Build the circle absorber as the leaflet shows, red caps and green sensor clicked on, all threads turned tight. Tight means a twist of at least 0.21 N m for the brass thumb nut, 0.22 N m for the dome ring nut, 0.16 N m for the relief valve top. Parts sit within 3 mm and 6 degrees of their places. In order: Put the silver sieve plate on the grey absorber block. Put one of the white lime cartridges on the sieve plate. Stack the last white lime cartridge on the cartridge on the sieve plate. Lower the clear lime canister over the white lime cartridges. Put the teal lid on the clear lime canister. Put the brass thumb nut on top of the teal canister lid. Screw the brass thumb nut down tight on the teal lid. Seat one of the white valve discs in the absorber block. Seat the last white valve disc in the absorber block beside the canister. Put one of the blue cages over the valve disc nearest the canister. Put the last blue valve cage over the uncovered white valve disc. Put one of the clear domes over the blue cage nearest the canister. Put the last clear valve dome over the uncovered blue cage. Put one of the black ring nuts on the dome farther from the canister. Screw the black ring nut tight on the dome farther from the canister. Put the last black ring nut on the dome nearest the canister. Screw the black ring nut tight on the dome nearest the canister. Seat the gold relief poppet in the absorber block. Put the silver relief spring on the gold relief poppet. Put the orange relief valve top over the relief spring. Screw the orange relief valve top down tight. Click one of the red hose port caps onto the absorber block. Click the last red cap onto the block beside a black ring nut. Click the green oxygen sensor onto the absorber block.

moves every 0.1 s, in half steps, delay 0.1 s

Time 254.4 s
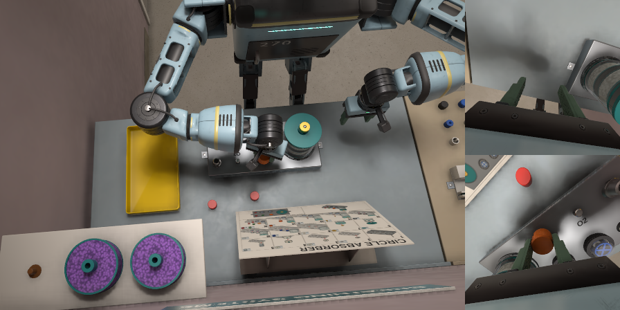C572 R517767329500600499407501536039e441707340 L586755355500600501401500488066e661687371

R500500500500492500500
hold
hold
hold
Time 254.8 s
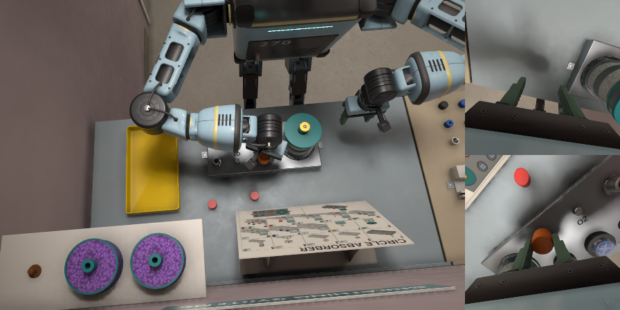C572 R517767329501600499407501536039e440708340 L586755355500600501401500488066e661687371

hold
R499500501501498501510
R500500500501498501509
R500500500
hold
R500492500
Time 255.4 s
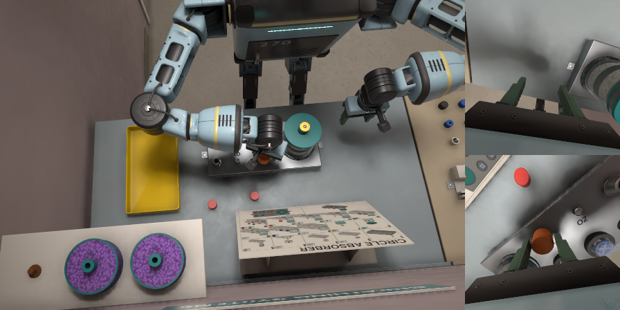C572 R517767329500600499407500536048e441708340 L586755355500600501401500488066e661687371

R500476500
R498466493
R494466476
R491478457500498500503
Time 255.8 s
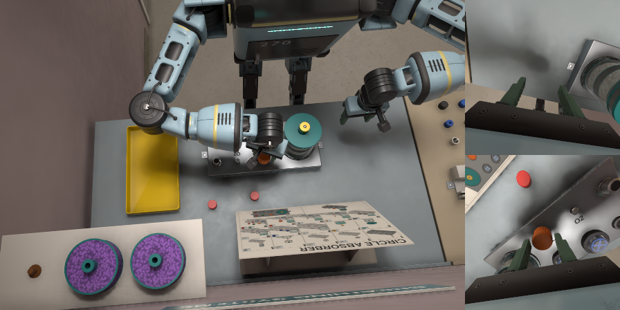C572 R517763329500600499406500535048e441706340 L586755355500600501401500488066e661687371

R484500434500494500500
R480520420500490500500e503500500
R480536415500486500500
R481542419500488500500
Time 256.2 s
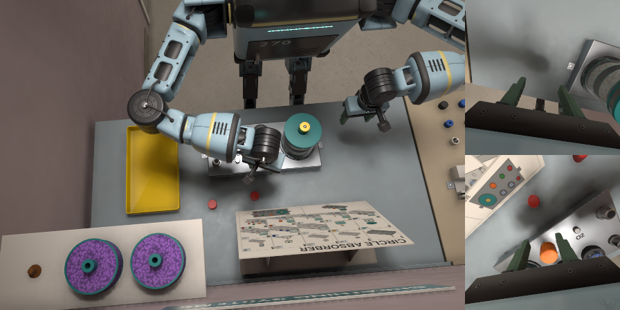C572 R514762316500600499405500531051e440705340 L586755355500600501401500488066e661687371

R485548438501492501500
R489544458500496500503
R495536479
R500524492
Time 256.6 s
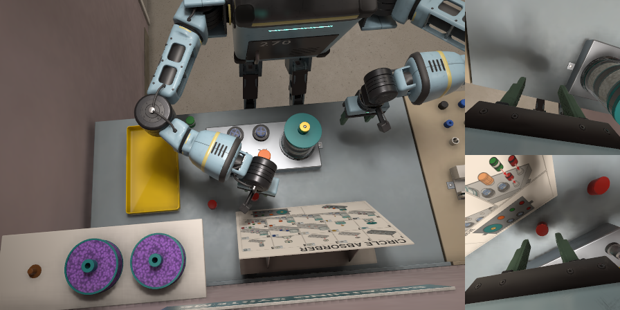C572 R510772301500600501403500525053e444709339 L586755355500600501401500488066e661686371

hold
hold
hold
R497500500
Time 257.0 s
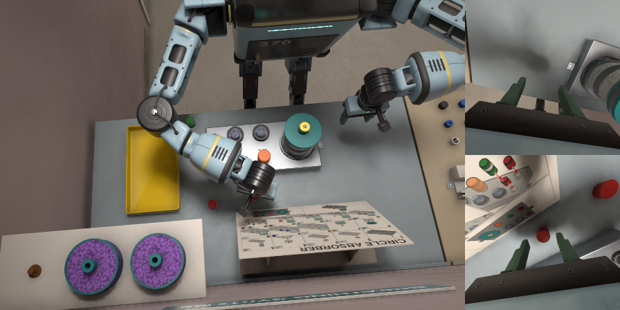C572 R510775300500600500403500525054e444711339 L586755355500600501401500489066e661686371

hold
R500500500
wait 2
R500512500500502500497
R500522500500504500492
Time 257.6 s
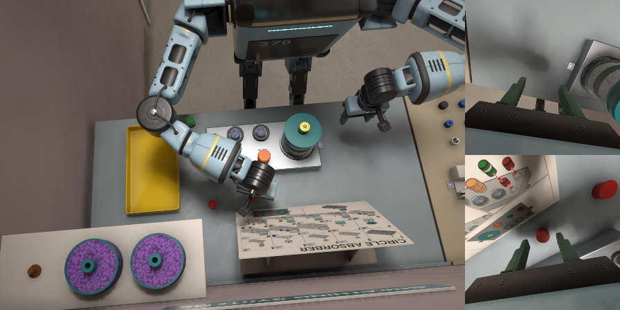C572 R510775300500600500403500525054e444711340 L586755355500600501401500488066e661686371

R499526499
R499524499499502499497
R500520500
R500512500500500500500
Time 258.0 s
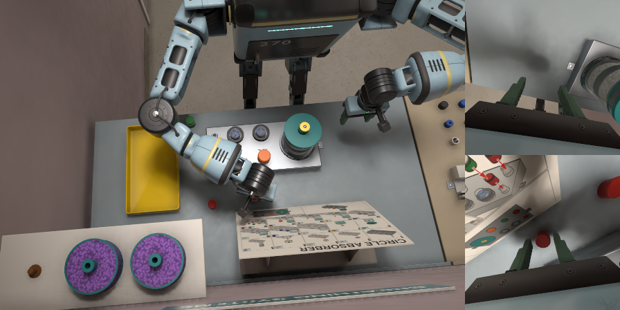C572 R510780300501600500404501527043e444713340 L586755355500600501401500488066e661686371

R500506500
hold
hold
R500500500500500500472
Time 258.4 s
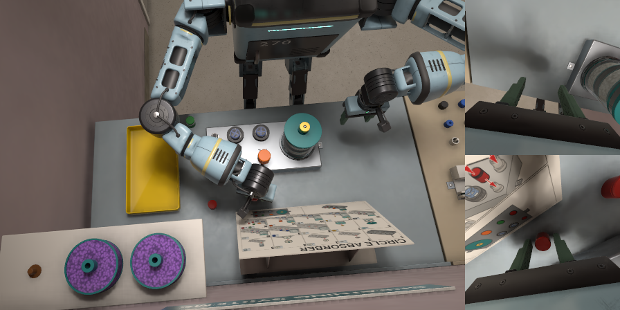C572 R510782300501600500404501527043e445714340 L586755355500600501401500488066e661686371

hold
hold
hold
hold
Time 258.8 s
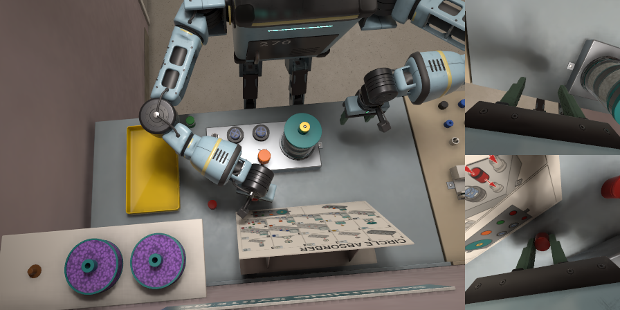C572 R510782300501600500404501527027e445714340 L586755355500600501401500488066e661686371

hold
R496486502e493486499
R489472509
R472460523
R455454538
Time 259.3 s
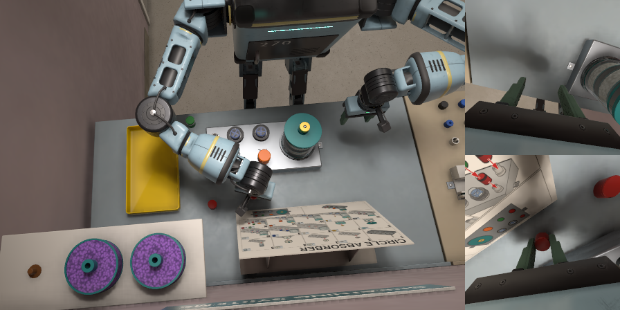C572 R508778302501600500404501527027e443712340 L586755355500600501401500488066e661687371

R442452547
R438456552
R436456553
R436458553
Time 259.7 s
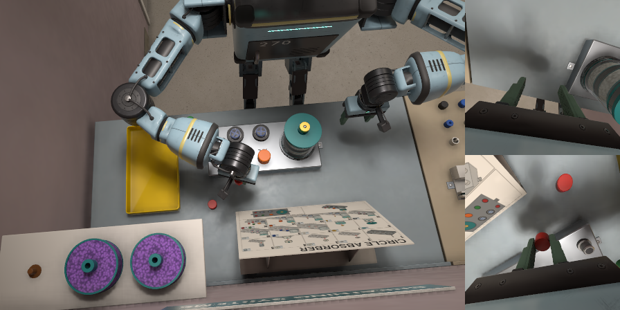C572 R495768312501600499404501527027e428707347 L586755355500600501401500489066e661687371

R438464552e438474549
R443472548
R454486539
R466502529
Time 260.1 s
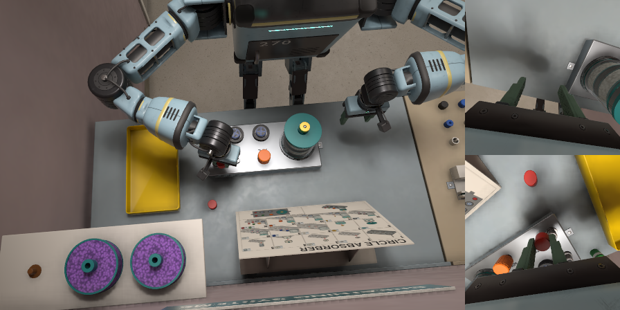C572 R482760323501600499404501527027e414702358 L586755355500600501401500488066e661686371

R482514514
R495520503
R500516500
R500508500
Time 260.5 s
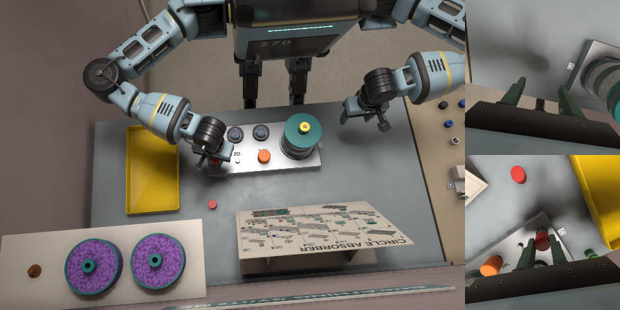C572 R479763326501600500404501527027e410703362 L586755355500600501401500488066e661687371

hold
hold
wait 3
R501504499
R501508499
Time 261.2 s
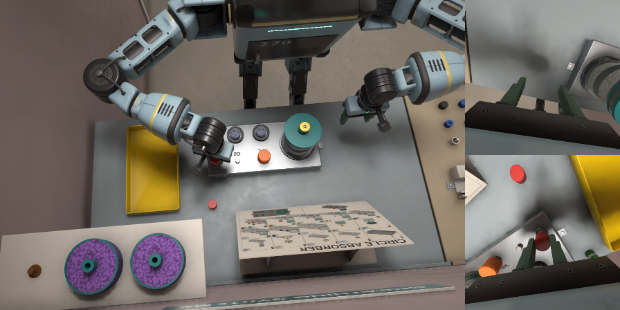C572 R479764326501600500404501527027e410704362 L586755355500600501401500488066e661687371

R500510500
R500510500
R500510500
R500512500
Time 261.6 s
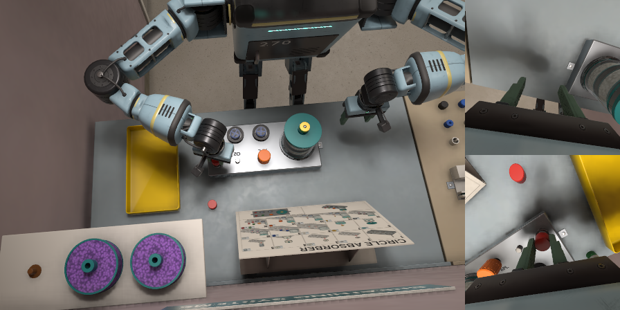C572 R479766326501600500404501527027e411704362 L586755355500600501401500488066e661687371

R500516500
R500518500
R500510500
R500510500
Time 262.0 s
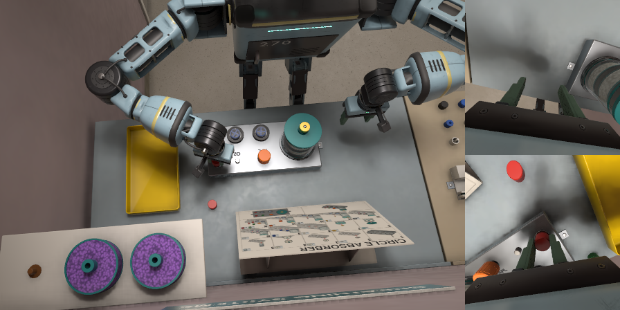C572 R479768326501600500404501527027e411706362 L586755355500600501401500488066e661687371

R500510500
R500510500
R500514500
R500518500
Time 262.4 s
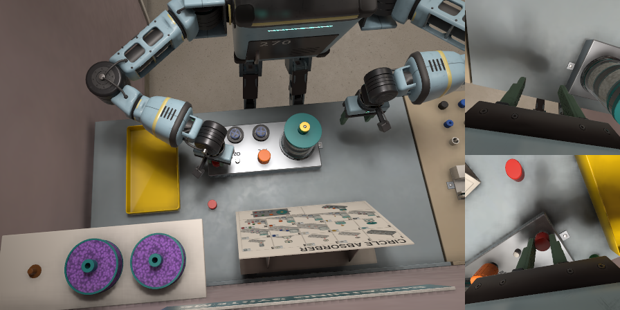C572 R479770326501600499404501527027e411706362 L586755355500600501401500489066e661686371

R500522500500500500500
R500524497
R499530499
R500502497
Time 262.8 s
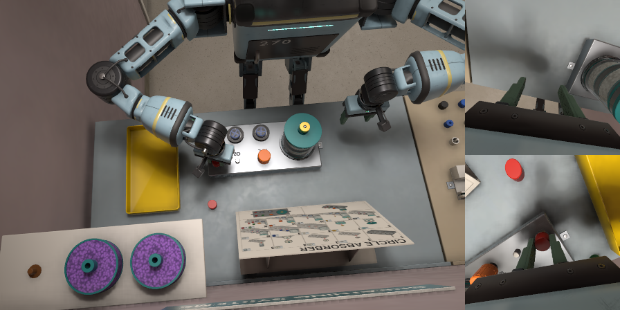C572 R479770326500600499404501527027e411706362 L586755356500600501401500489066e661687371

hold
hold
hold
hold
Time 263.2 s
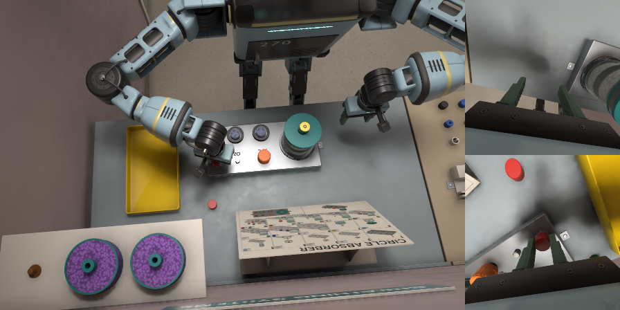C572 R479770326501600499404501527027e411707362 L586755355500600501401500488066e661687371

hold
R501500499
R501498499
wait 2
R500498497500500500512
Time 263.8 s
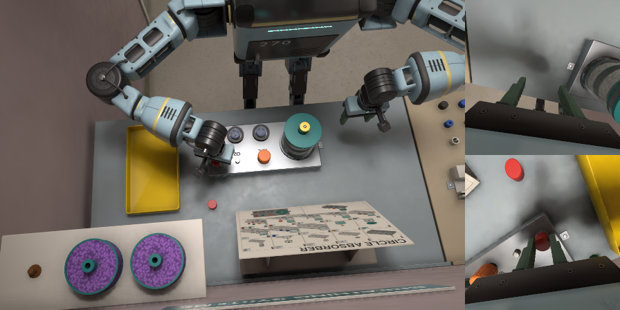C572 R479770326500600499404500527027e411707362 L586755355500600501401500488066e661687371

hold
R500498500
hold
R500492500
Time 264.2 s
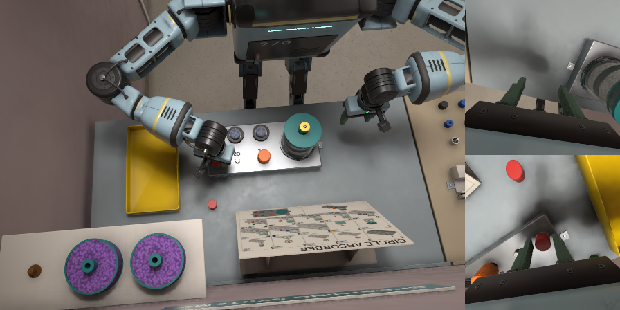C572 R479769326500600499404500527039e411706362 L586755355500600501401500488066e661686371

R500474500
R499466489
R495468469
R494482444500500500506
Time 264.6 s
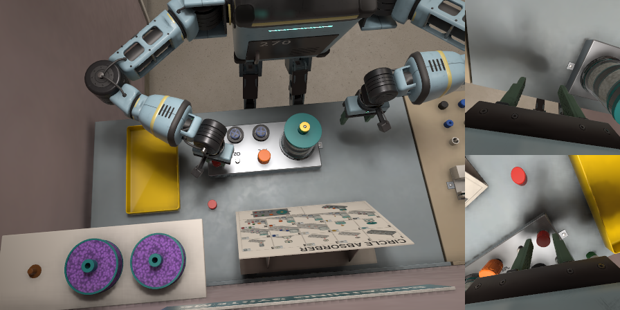C572 R479764324500600499404501527039e411705362 L586755355500600501401500488066e661686371

R494502420
R492520407500498500509e532502467
R491530406
R491534417
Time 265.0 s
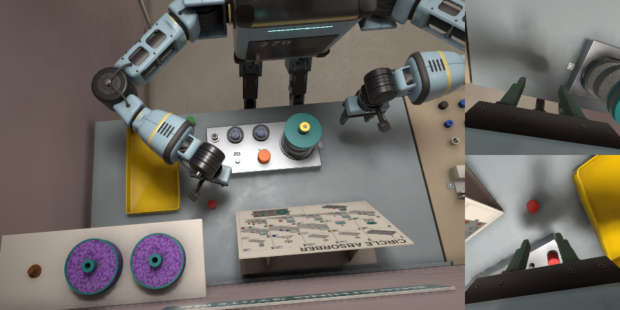C572 R477765306501600500403501526051e416704356 L586755355500600501401500488066e661687371

R494538435
R495536455
R497530476
R500520492499500499503
